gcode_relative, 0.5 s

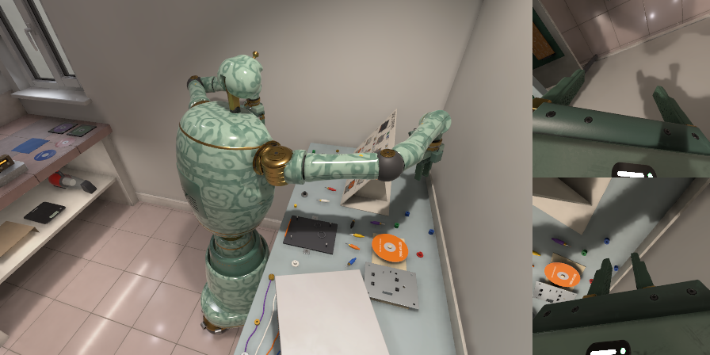R 572 -487 171, -1 -10 -99, 99 -17 1, 32. L 392 313 134, 1 0 -100, 0 100 0, 110. Base. Camera -366 -789 857, 46 63 -63, 78 -62 -5

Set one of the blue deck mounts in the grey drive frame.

T1 G91 G1 X-55.8 Y-89.2 Z-39.8 A-10.3 B1.5 C24.5 S31.8
